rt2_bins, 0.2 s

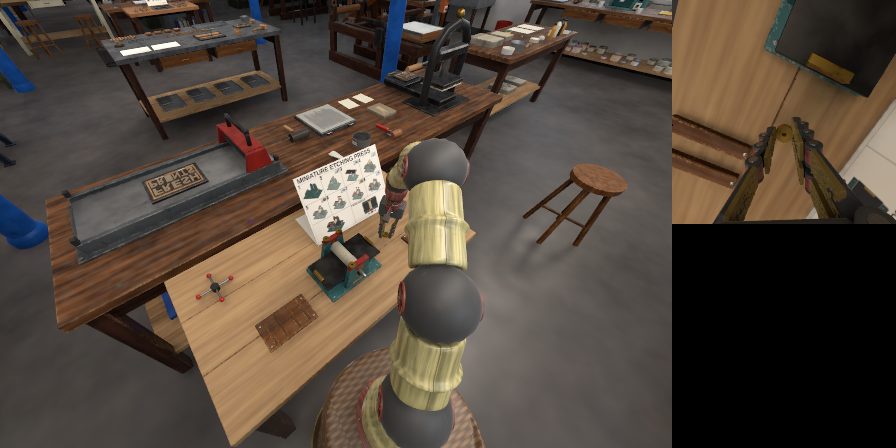R 553 -367 62, 0 0 -100, 79 62 0, 23. Base. Head -29 48. Camera 49 147 899, 58 -32 -75, -48 -88 0

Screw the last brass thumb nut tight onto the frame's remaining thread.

0 118 146 151 128 128 155 255 128 128 128 128 128
